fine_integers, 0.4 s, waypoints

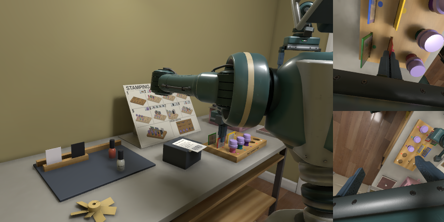R 411 -69 379, 0 0 -100, 0 100 0, 110. L 445 175 64, 1 0 -100, -64 -77 -1, 1. Base. Camera -521 349 414, 97 8 -24, 9 -99 5
41089,-6867,37872,-1,31414,6,11000,44464,17537,6402,-29514,10672,-114,112,0,0,0

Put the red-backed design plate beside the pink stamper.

41066,-6841,37855,0,31412,4,11000,44473,17535,6403,-29521,10672,-128,1312,2,4,0
